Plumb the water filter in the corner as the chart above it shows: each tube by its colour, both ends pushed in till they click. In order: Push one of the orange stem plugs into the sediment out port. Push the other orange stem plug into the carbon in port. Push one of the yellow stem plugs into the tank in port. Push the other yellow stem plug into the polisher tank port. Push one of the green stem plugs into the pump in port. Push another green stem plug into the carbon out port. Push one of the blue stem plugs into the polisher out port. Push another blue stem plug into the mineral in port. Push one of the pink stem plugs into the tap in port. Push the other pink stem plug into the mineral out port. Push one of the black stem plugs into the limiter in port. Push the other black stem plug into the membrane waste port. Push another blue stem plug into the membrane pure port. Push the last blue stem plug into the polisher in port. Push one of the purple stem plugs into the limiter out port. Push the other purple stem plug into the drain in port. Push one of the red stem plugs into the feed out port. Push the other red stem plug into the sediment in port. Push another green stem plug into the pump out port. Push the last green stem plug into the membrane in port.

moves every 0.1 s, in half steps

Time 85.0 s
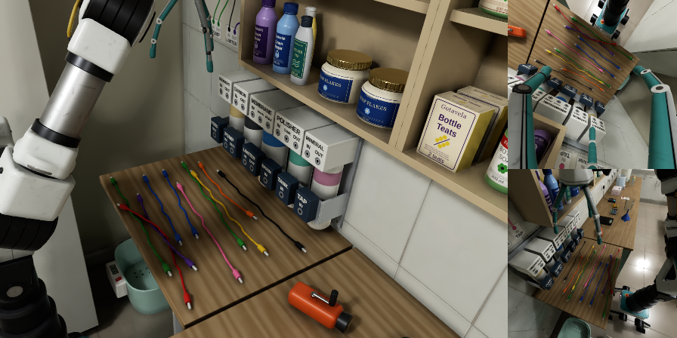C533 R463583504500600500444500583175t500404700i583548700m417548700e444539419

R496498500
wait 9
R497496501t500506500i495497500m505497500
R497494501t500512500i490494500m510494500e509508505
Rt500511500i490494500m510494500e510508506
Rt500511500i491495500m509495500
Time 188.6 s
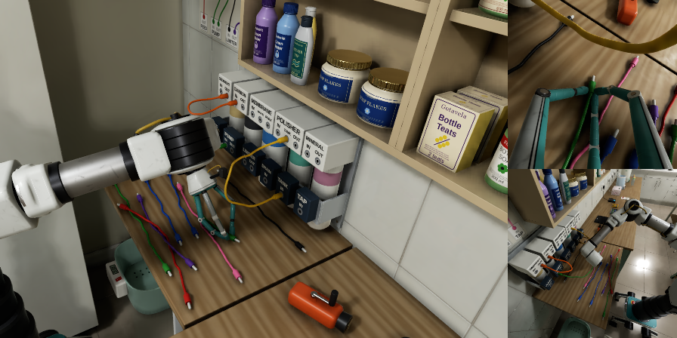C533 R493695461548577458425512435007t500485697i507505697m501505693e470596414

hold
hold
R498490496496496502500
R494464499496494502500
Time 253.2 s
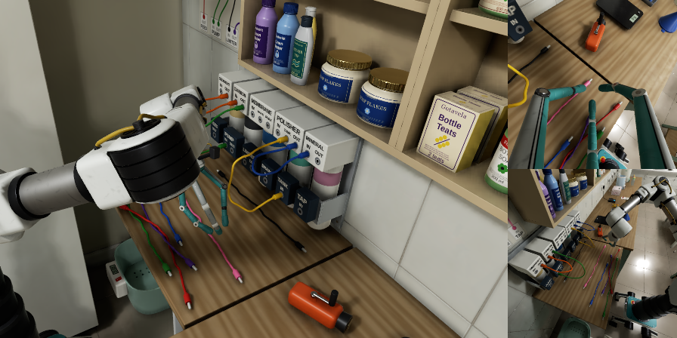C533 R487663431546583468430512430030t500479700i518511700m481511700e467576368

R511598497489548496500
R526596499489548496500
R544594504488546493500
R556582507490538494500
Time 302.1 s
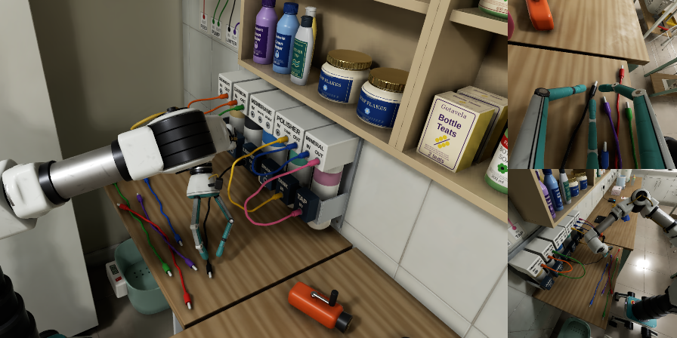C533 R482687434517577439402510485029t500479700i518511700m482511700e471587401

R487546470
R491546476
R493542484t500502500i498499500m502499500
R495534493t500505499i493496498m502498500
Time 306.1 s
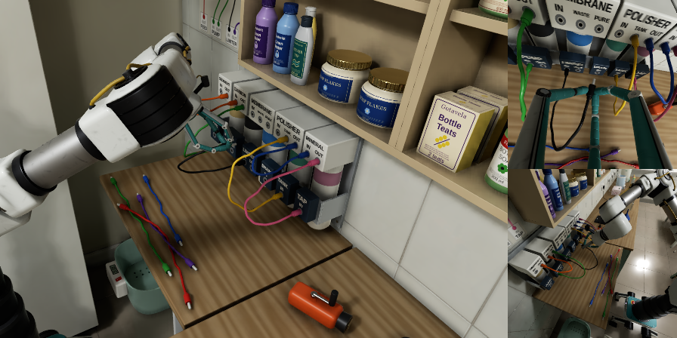C533 R488638490560577523522511403008t500485698i508505697m501506693e462565388

R544448572503454499500
R551458568501460498500
R558470563501468498500
R557480554501478498500e513524514
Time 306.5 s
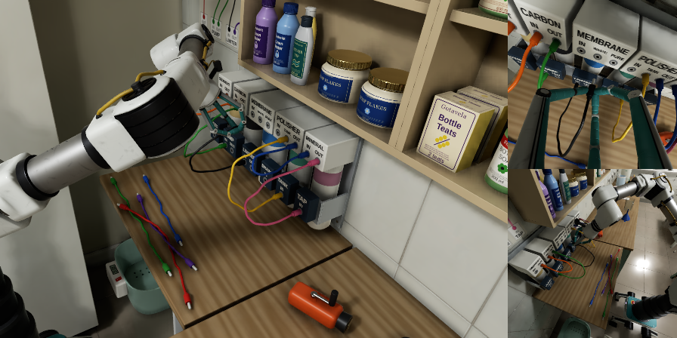C533 R496631502553577536544511411008t500485698i508505697m501506693e464570388

R549490542
R534492529
R520496518
hold
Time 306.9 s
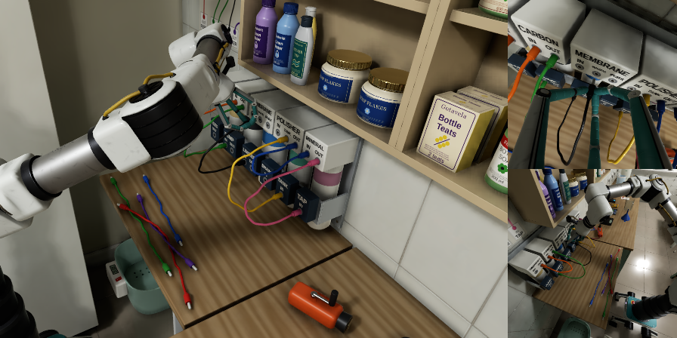C533 R503630508551577538548511413008t500485698i508505697m501506693e465572391

hold
hold
hold
hold
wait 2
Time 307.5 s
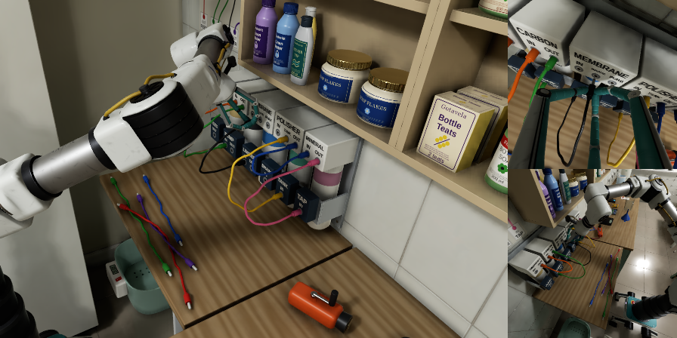C533 R503630508551576539548512413008t500485698i508505697m501507693e465572391

R500498504500510500500
R503498511499516502500
R505498515499516502500
R507498516
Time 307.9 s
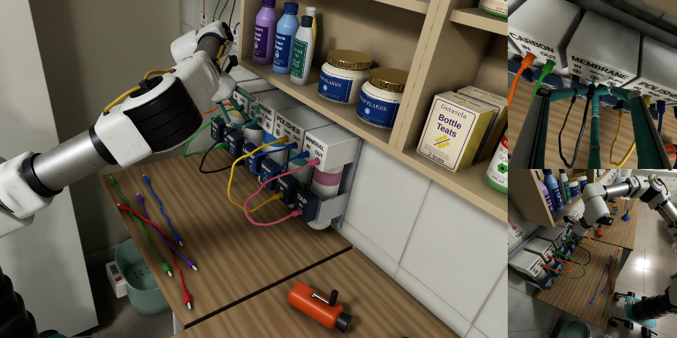C533 R504630509553577535542512410008t500485698i508505697m501506693e465571394

R510498510
R509498508
R506498506
Rt500523491i475485487m515483490
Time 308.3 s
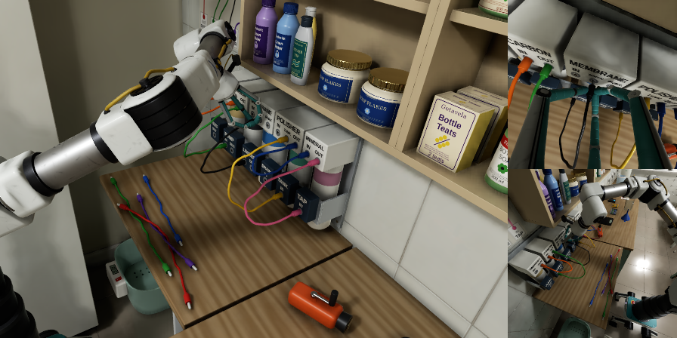C533 R506630510553577534541512410008t500485697i508505697m501507693e464571396

Rt500526490i472483485m519481488
Rt500529488i468481482m523479485
Rt500531487i466480480m525478483
Rm524479485
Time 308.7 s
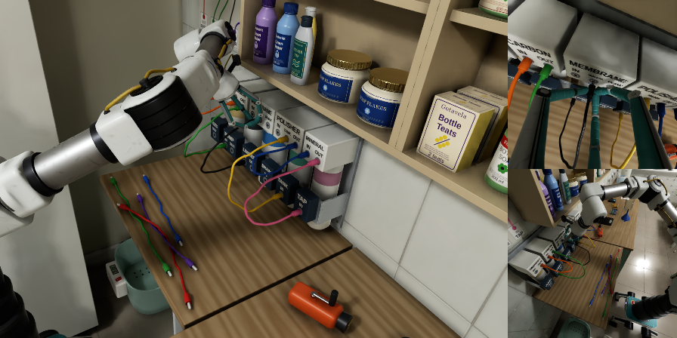C533 R506630510554577534541512410008t500485697i508505696m501506693e465571397

hold
R502498504
R505498507
R510498510
R515498513
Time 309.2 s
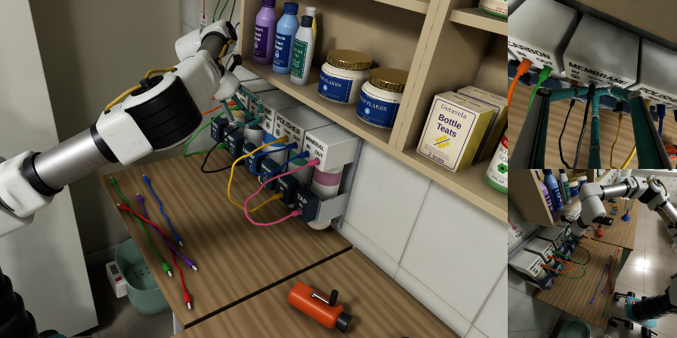C533 R507630511553577534541512410008t500485697i507505696m501507693e465572397

R518498513
R522498515
R525500517
R525500517
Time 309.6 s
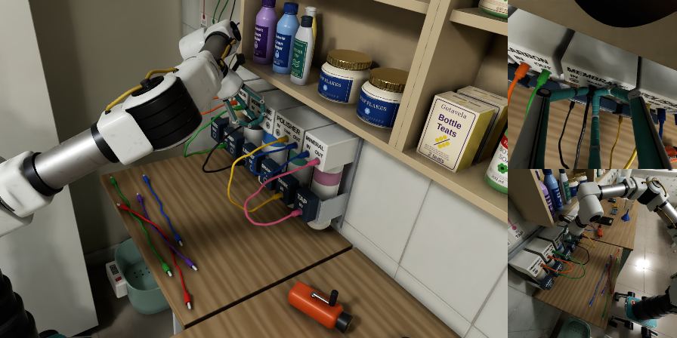C533 R508629513553578534542512410008t500486697i507506696m501507693e465573399

hold
R510500503
R501500498
R496500495
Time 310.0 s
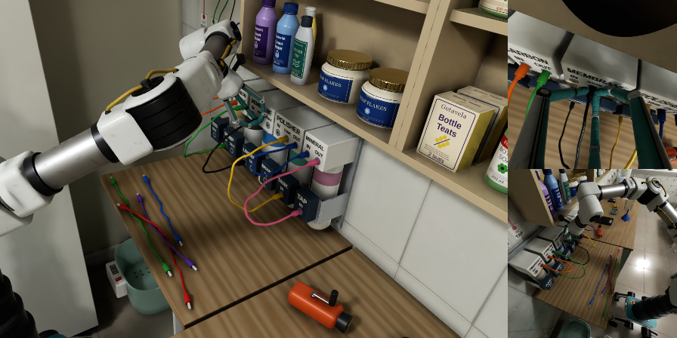C533 R508629512553577535542512410008t500486697i507506696m501507693e465573399

R491500495t500530487
hold
hold
Rt500523492i475484487m515484491
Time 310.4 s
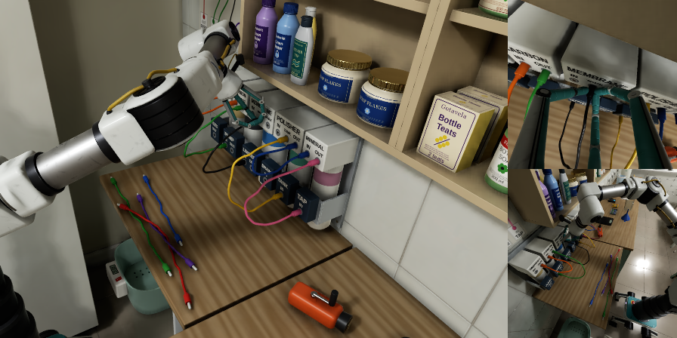C533 R508630512554577535541512410008t500486697i508506697m502507693e465572398

Rt500524491i474484485m516483490
Rt500528489i470481483m520481488
Rt500530488i467480481m523481486
Rt500515495i484490492m511490494
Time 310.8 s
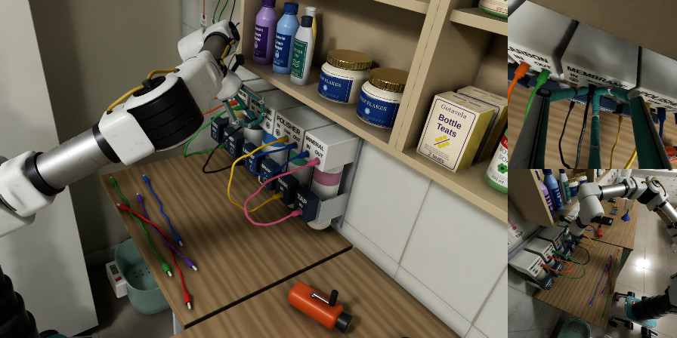C533 R508630512554577534541512410008t500485697i508505697m502507693e465572398

R494498499t500499500i500500501m499500500
R494496499t500499500i501501500
Rt500499500i501501500m498501500
Rt500499500i500501499m498500500
Ri500501499m498500500
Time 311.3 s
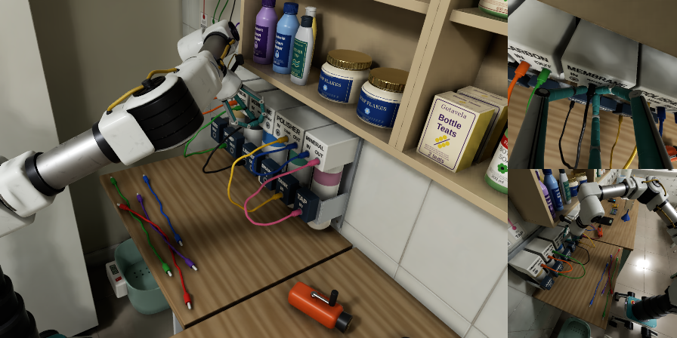C533 R508630512554577534541512410014t500482698i511507697m500509693e465572398

Rt500499499m498500500
hold
Rm498499500
R494496499t500502500
R482486492t500503500
R467472481
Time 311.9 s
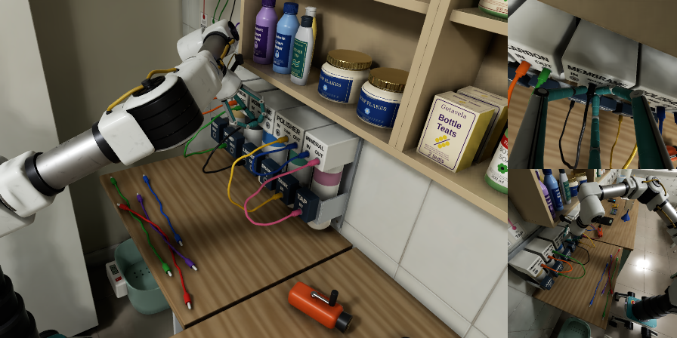C533 R507629511554577534541512410014t500483697i511507697m498509693e465572397

R442464464498494499500t500502500
R418464446496486502500t500499501i503501501m496501502e492474438
R398468429493476505500t500497502i506502502m490502504
R385472420489468507500t500496502i506503502m488502505
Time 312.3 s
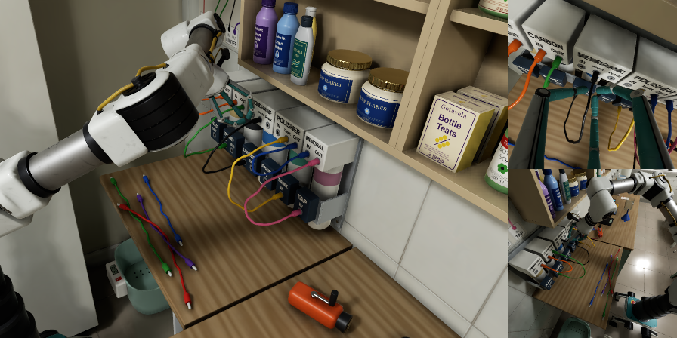C533 R497624505551578536547511412018t500482698i514508698m493509696e463568389

R379474417487460506500t500497501i504502501m490502503
R379474417486456508500m494501502
R384478421488452509500i501501501
R387482428488450509500t500499500e504520417
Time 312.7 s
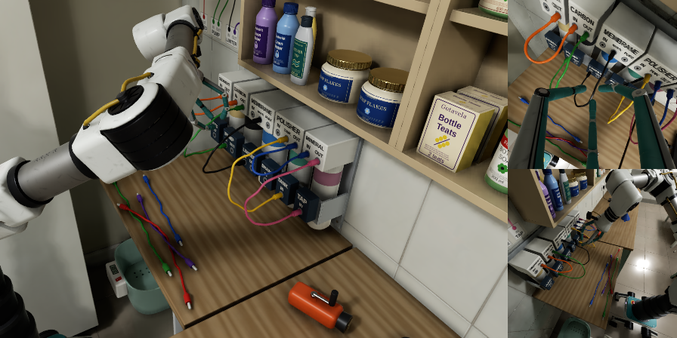C533 R477621492540582542565507424028t500480699i518511699m483511699e463568375

R397496443491450508500i501500500m499500500e506526434
R405512464492448507500e510532450
R418536490494448506500e518542473
R429558515494448506500
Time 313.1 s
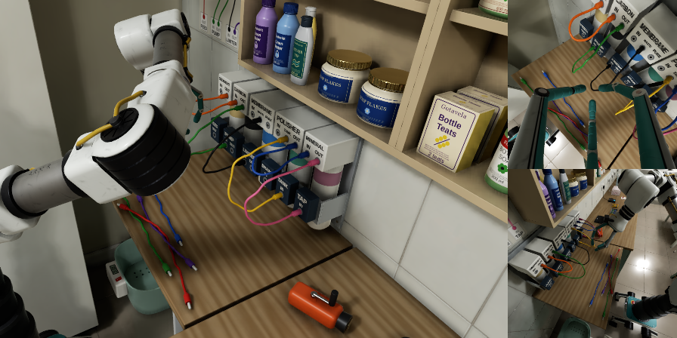C533 R461622485524585547583507444030t500479699i519511699m482511699e464572366

R437574533497448505500
R442584545499448506500
R442592552501448505500
R443594555504448505500e532566537
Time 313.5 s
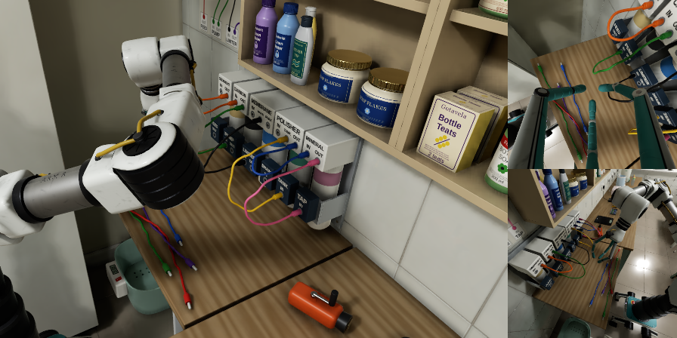C533 R451635491508586550595509470030t500479699i519511699m482511699e469580370

R442598557505450503500
R442600557508450502500
R441604558510450503500
R440606560511450504500
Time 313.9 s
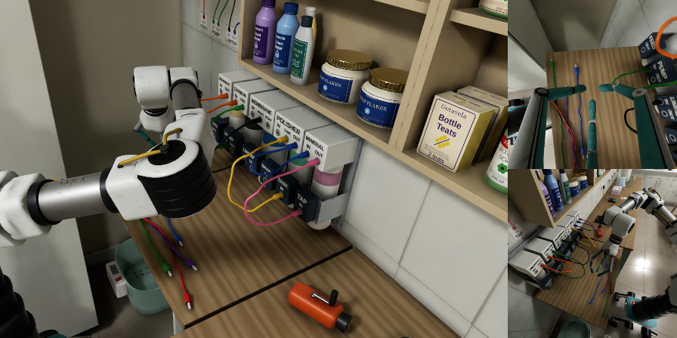C533 R441651501493585553599511497030t500479699i519511699m482511699e473590378

R438610564512450503500e523590552
R435612564512452503500
R437614565513456501500
R441616563513462501500
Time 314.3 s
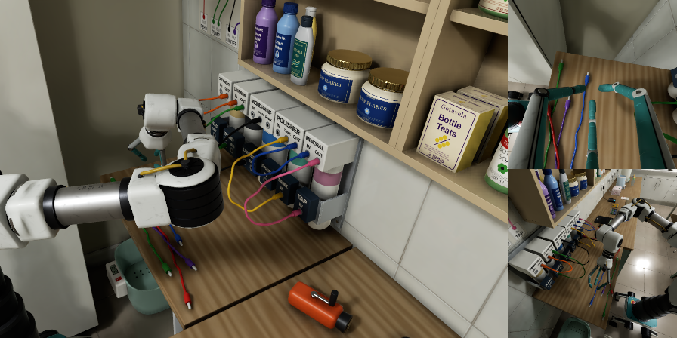C533 R431668511477581554596512524030t500479699i519511699m482511699e477604388

R453604554513470501500
R464588542509480501500
R475560527
R484536516
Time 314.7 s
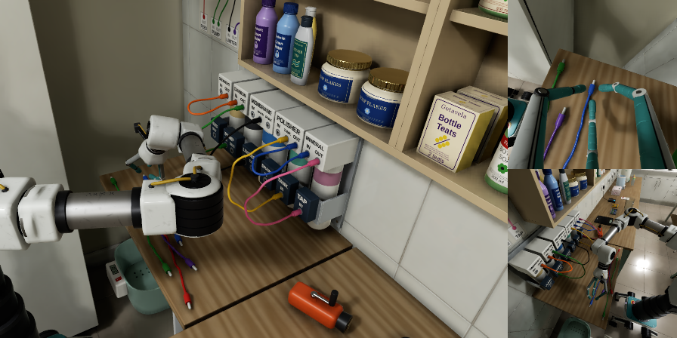C533 R425683518469578554592510538030t500479699i519511699m482511699e477617396

hold
R496506502
hold
R497500501
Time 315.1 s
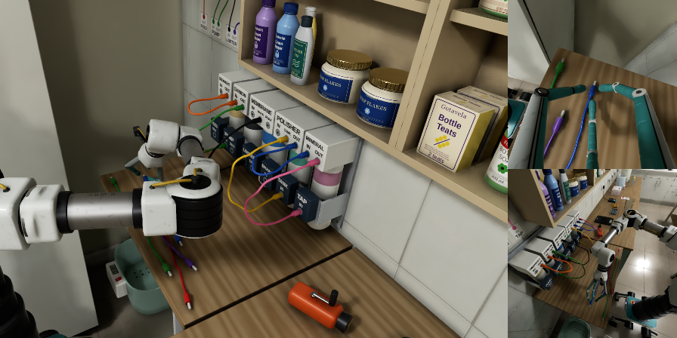C533 R424685519469578554592510538030t500479699i519511699m482511699e477618397

hold
hold
R498512508500502500500
R497528517500504500500e497508512
R497542521500508500500
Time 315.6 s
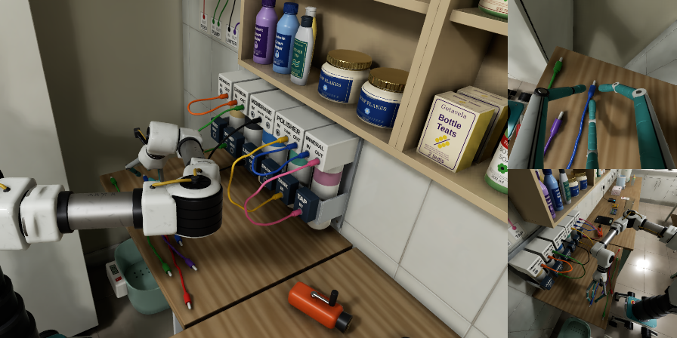C533 R424688521469578555592510537030t500479699i519511699m482511699e477619398

R496548523500510500500
R497546517
R497542512500506500500t500502500i498499500m502499500
R499534506t500504499i495497499m501498500
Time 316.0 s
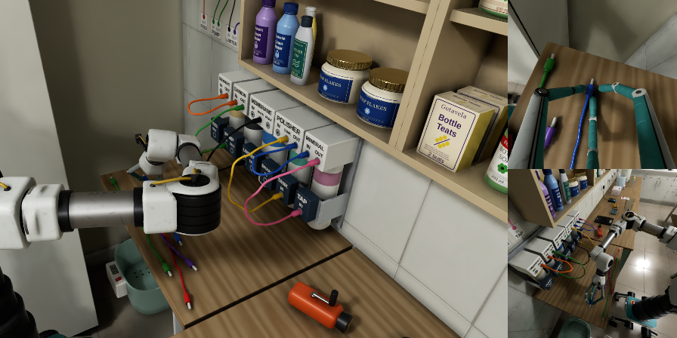C533 R424694523472578556594510533021t500480699i517510699m493506695e476620401

R497530505t500512497i485491495m507494499
R496522502t500523492i472484488m515489494
Rt500534485i464479479m524482486
Ri467481481m523480486
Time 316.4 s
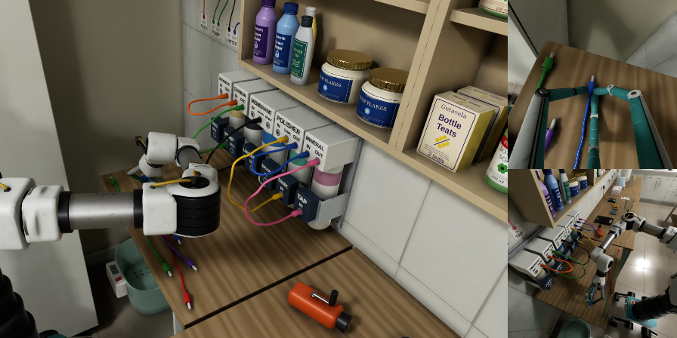C533 R424695523471577557594511533007t500484697i508504696m500505693e476622402

R499514502t500533487i466481481m526480484
hold
hold
R499490502499502497500
R498464499499504497500
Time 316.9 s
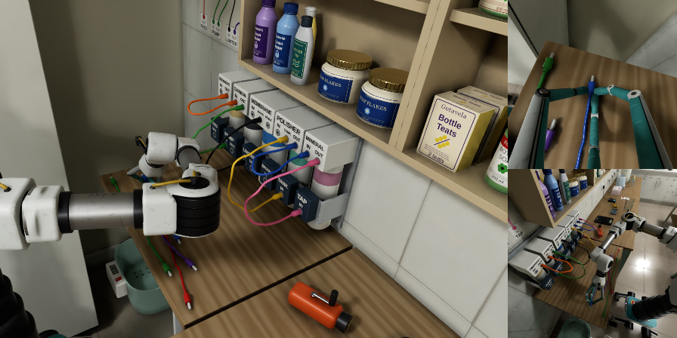C533 R424695523472578556594511532007t500485697i508505696m501506693e476622402

R501432494499510497500
R504402486501516498500t500528489i469481482m522480486
R515384474501524498500t500521493i477485489m515485492e503416458
R524374466500528500500e501408445
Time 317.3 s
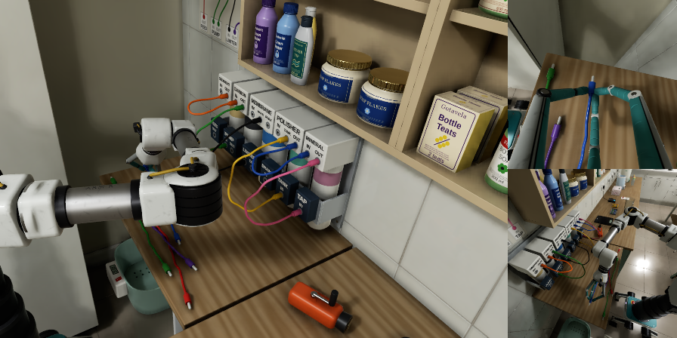C533 R426681522478578559597510524008t500486697i508506697m500507694e476613399

R533366459500534500500i476485488
R536362454500538500500t500523492m515484491
R537364452498540499500
R539366449498542499500t500524491i473484486m518483490
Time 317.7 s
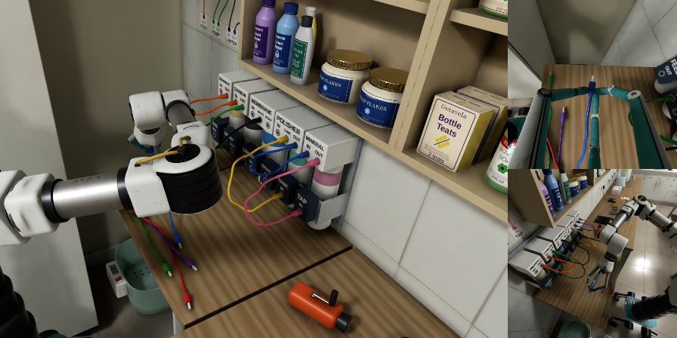C533 R433660514490577562599510504008t500486698i508506697m500507694e475597389

R543372442499546502500t500528489i469481483m522480487e478416425
R552382430500548500500t500531487i466479480m526478484
R557396417500550500500t500533486i464478478m527477482
R563410407500550500500
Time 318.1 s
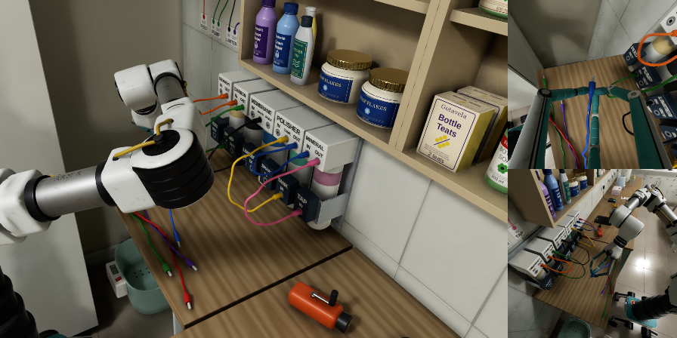C533 R442642503506577563597511478007t500486697i508506697m501507694e472585377

R567420400500552500500e471462398
R569426397498552499500e470470400
R571428398498552499500e468474408
R571430405498552499500e471482419
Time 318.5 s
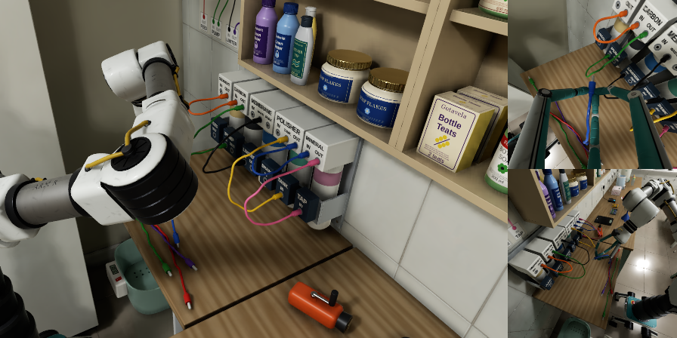C533 R455630486523577559587511452007t500486697i508506697m501507694e467579362

R578436425500552500500e474482441
R586446450498552499500e482480471
R598462494498550499500t500529488i467480482m523479485e491474516
R608476532498550499500t500523492i475485488m516484491e500470556
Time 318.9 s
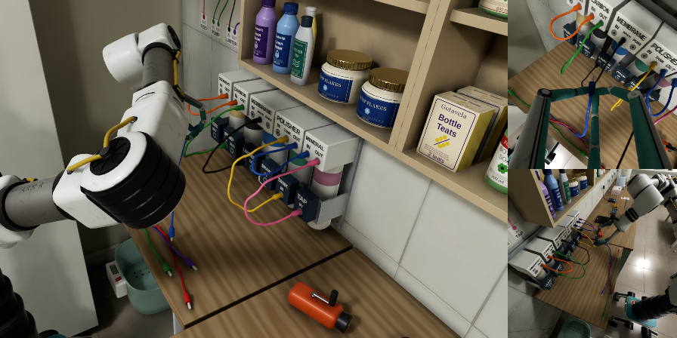C533 R470622479538577551570511430008t500486697i508506697m501507694e463576356

R612490562498548499500e505468584
R609502572500548500500i475484487e507474596
R577530554501546498500t500527489i470482484m520481487e505482584
R549552531501542498500t500530487i467479481m524479484
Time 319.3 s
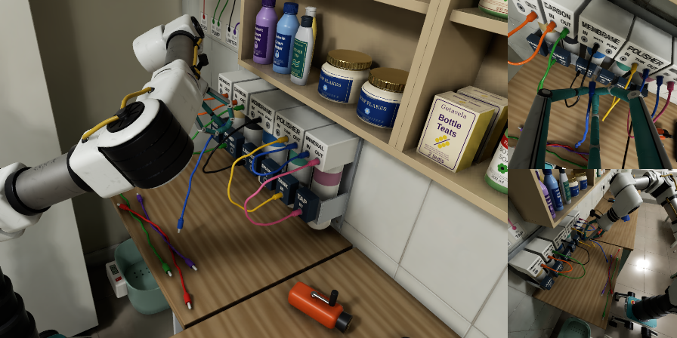C533 R487624487549578539550511414008t500486698i508506697m501507695e464571370

R542548527501536498500t500533485i463477477m528477481
R553530535501528498500t500526490i471482485m520481488
R569512549501522498500t500523491i475484487m516483490
R575504555499518497500
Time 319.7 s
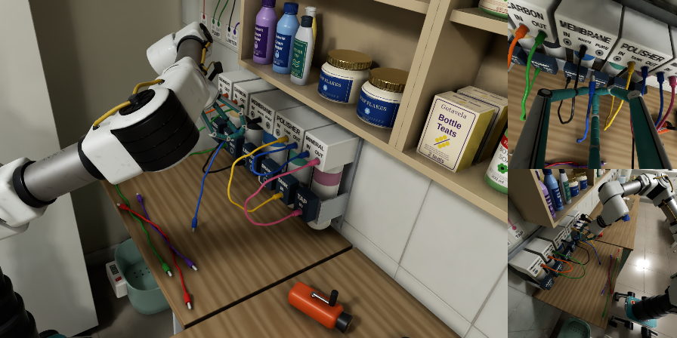C533 R497630492555578531536511407008t500486698i508506697m501507695e465571380

R568500551
R558498543
R540496530
R525496517e503506515
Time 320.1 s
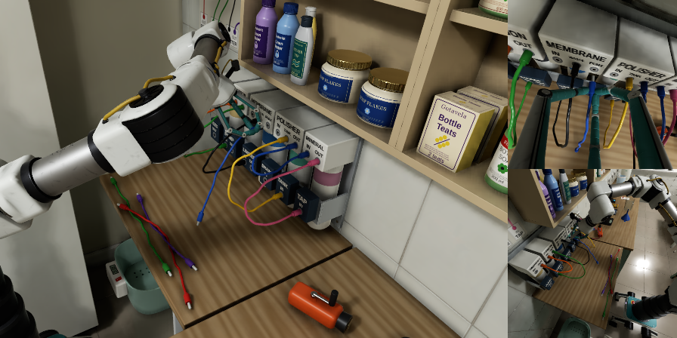C533 R506630498557577528532511406008t500486698i508506697m501507695e466572389

R509496508e500500504
hold
hold
hold
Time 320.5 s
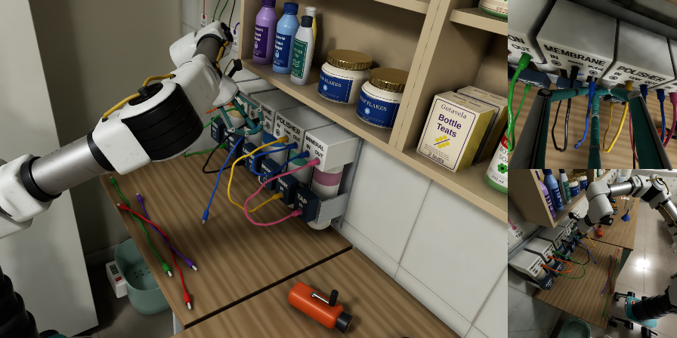C533 R507630499557577529533511406008t500486698i508506697m501507695e465572389

hold
hold
hold
hold
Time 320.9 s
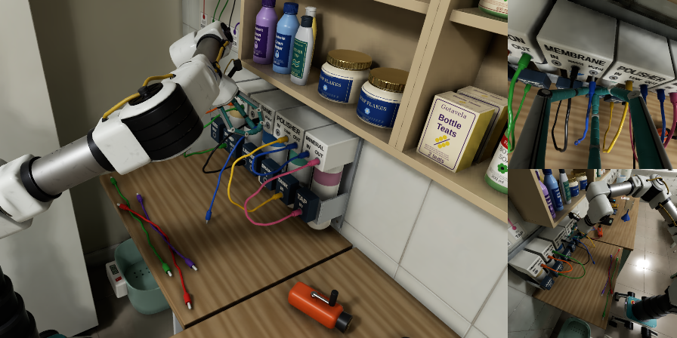C533 R507630499557577529533511406008t500486698i508506697m501507695e465572389

R498498508500506500500
R499498513500508500500
R504498516500508500500
R508498514
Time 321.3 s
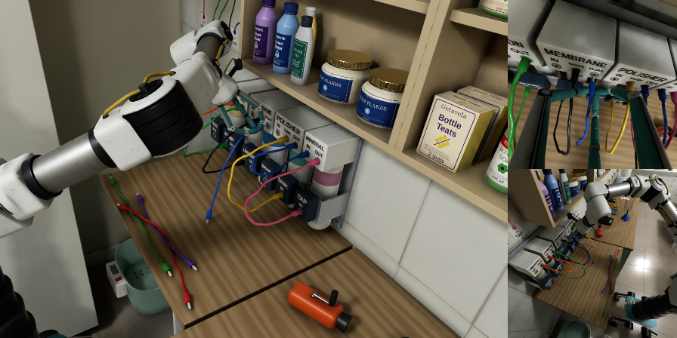C533 R508630501558577527529511405008t500486698i508506697m501507695e465571392

R510496510
R509496508
R506496506
R501498505500500500500
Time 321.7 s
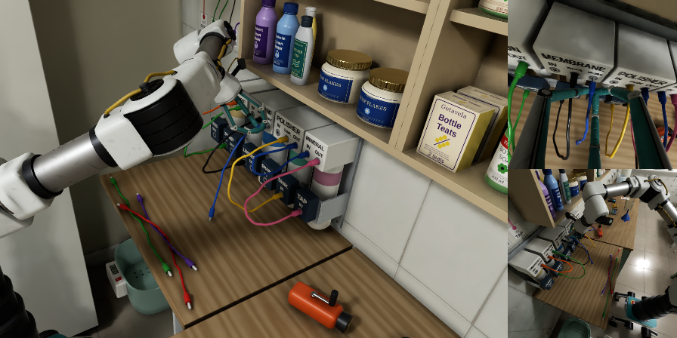C533 R509630502558577526529511405008t500487698i508506697m500507695e465572394

Rt500526490i471481484m521481488
R500498504t500530488i467479481m525478485
Rt500533485i463477477m528476481
hold
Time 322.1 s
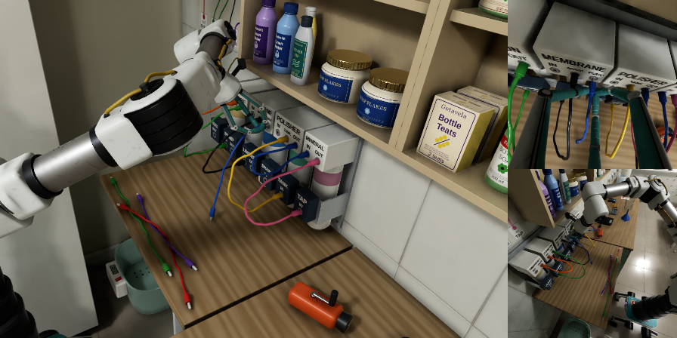C533 R510630502558577526529511405008t500487697i507507697m500508695e465572394

R502498504t500532486
R508498507
R512496511
R517496514
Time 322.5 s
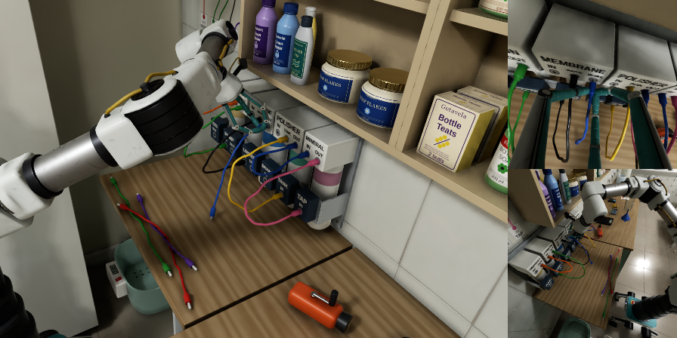C533 R511630502558578526529511405008t500487697i507507697m500508695e465572395

R519498515
R523498516
R525500517
R523500516
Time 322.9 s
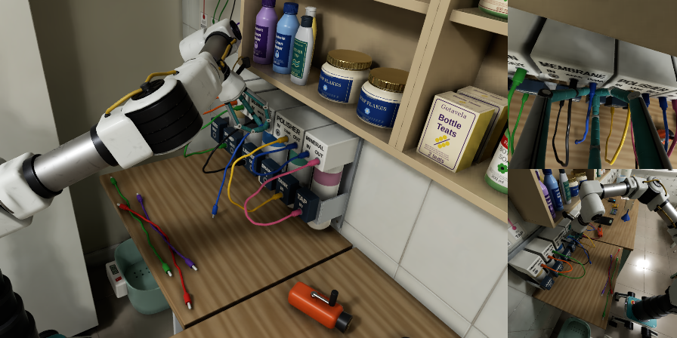C533 R512629504557578526529511405008t500488697i506508697m500509695e465573396

R516500509
R505502503
R499502497
R493502496
